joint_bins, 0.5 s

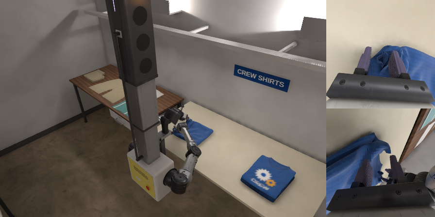R joints 75 -21 -70 46 66 -51 58, 592 319 80, 28 68 -68, -17 73 66, 40. L joints 80 35 -76 44 79 -49 -157, 797 387 55, 64 -10 -77, 16 -95 26, 40. Torso joints 189. Base. Camera -678 -962 1529, 55 63 -55, 72 -69 -7

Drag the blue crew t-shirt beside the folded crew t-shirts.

150 134 123 141 130 93 146 128 140 136 134 139 134 102 137 121 127 128 128 128
